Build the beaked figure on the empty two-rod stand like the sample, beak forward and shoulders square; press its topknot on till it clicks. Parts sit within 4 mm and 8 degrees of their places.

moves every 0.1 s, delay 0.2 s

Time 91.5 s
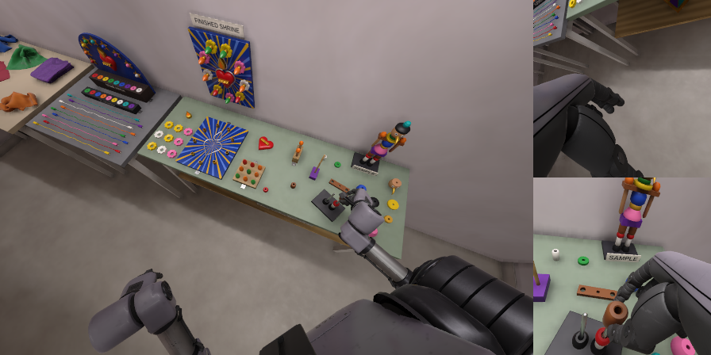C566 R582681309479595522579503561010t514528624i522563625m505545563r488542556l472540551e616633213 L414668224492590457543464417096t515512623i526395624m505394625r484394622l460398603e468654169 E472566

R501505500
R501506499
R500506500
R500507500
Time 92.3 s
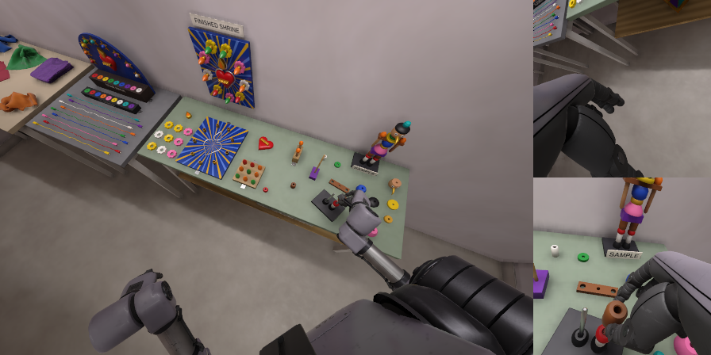C566 R582685308479595522579503561011t516528624i522563625m505545563r488543556l472540551e614634212 L414668224492590457543464417096t515512623i526395624m505394625r484394622l460398603e468654169 E472566

R500521500
R500513500
R500504500
hold
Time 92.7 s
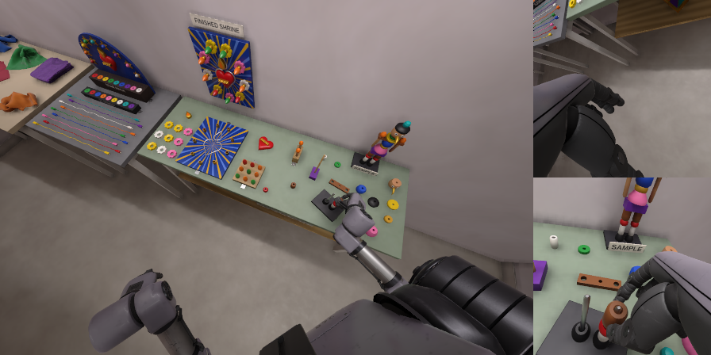C566 R582694308479595522579503561011t515528624i522563625m505545563r488543556l472540551e609637210 L414668224492590457543464417096t515512623i526395624m505394625r484394622l460398603e468654169 E472566

hold
R500501500t502511497i499490497
R501502500t501504499i500496499
Rt500499500i500501500
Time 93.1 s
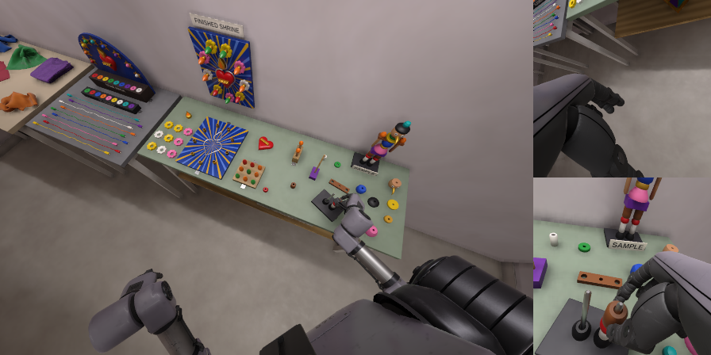C566 R582695308479595522579503561011t515528624i522563625m505545563r488543556l472540551e609637210 L414668224492590457543464417096t515512623i526395624m505394625r484394622l460398603e468654169 E472566

hold
Ri500501500
R500498500t500499500i500501500
R501490498t500497500i500503500
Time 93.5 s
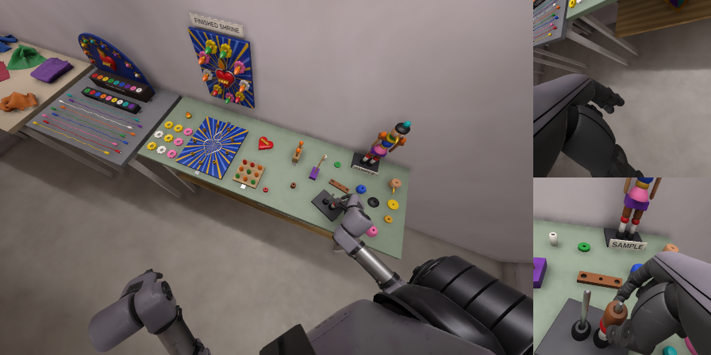C566 R582695308479595522579503561013t514526624i522564625m505545563r488543556l472540551e609637210 L414668224492590457543464417096t515512623i526395624m505394625r484394622l460398603e468654169 E472566

R503480498t501493500i501507500m500499503r500499503l500499502
R506472500500498500500i501508500m500500506r500499505l500499504
R506469505500496501500m500500506r500499505l500499505
R504475518500492501500m500500506r500499505l500499505
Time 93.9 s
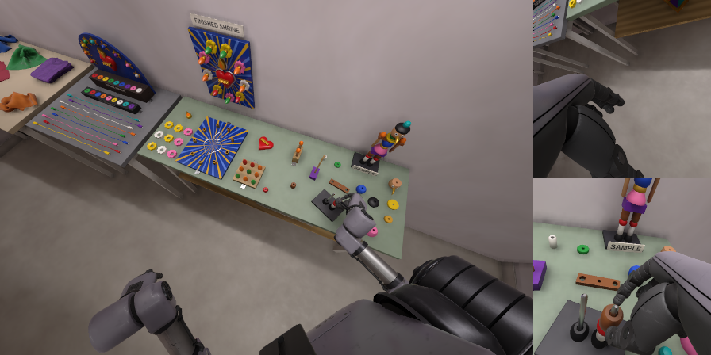C566 R582691308479595522579503561018t515523624i522568626m505544564r488543557l472540552e612635210 L414668224492590457543464417096t515512623i526395624m505394625r484394622l460398603e468654169 E472566

R502485531500489501500m500499505r500499504l500499504
R501495543500487501500r500498504
R501503548500486501500m500500502
R499509550501485501500l500500501
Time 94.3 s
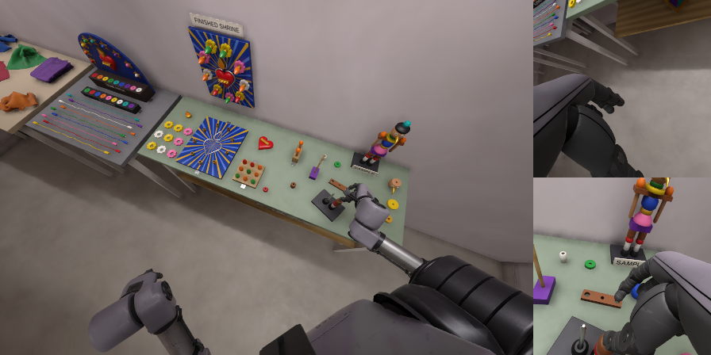C566 R584681315475595520571504570024t515519624i523574626m505544572r489541563l473538558e630623225 L414668224492590457543464417096t515512623i526395624m505394625r484394622l460398603e468654169 E472566

R499513551501484501500
R499517549501484501500
R499519548501485501500
R499521547501485501500
